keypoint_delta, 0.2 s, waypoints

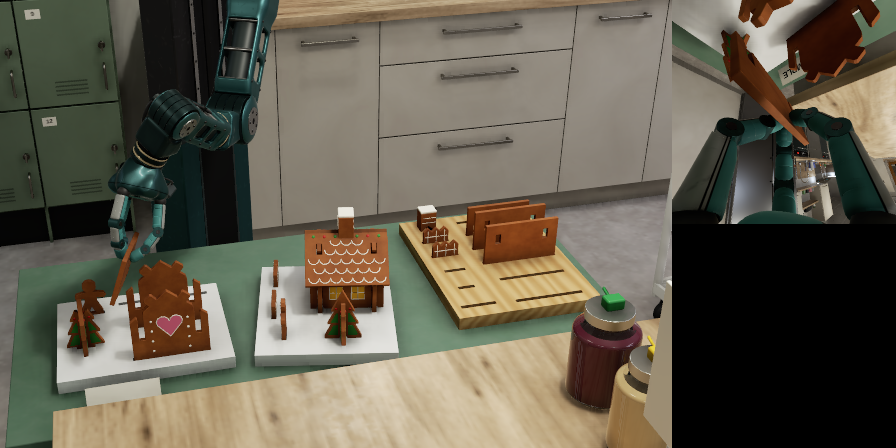R -358 810 1421, -20 82 -54, 61 -33 -72, 4, tips 0 -8 150, 13 8 153, -7 4 151. Base. Camera 1030, 0 47 88, 100 1 0

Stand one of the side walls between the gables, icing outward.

R469508487563522528559524537t500507496i480489489m514492491 B500500500
